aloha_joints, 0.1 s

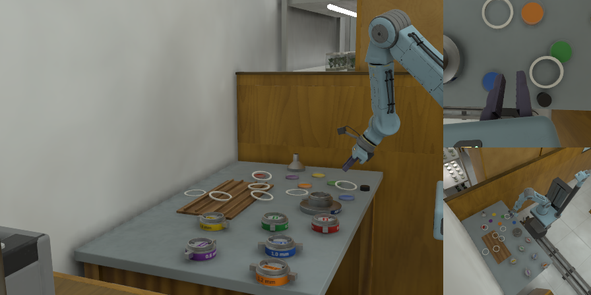R joints 8 39 -27 138 115 53 2, 475 -168 100, 62 4 -78, 18 -98 9, 19. Torso joints 531. Base. Camera 182 1540 505, 40 -90 -19, -91 -40 -2
[0.148, 0.688, -0.475, 2.403, 2.000, 0.925, 0.040, 0.26, 0.531, 0.000, 0.000, 0.000]

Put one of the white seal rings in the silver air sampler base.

[0.125, 0.793, -0.501, 2.361, 2.141, 0.920, 0.070, 0.26, 0.531, 0.000, 0.000, 0.000]
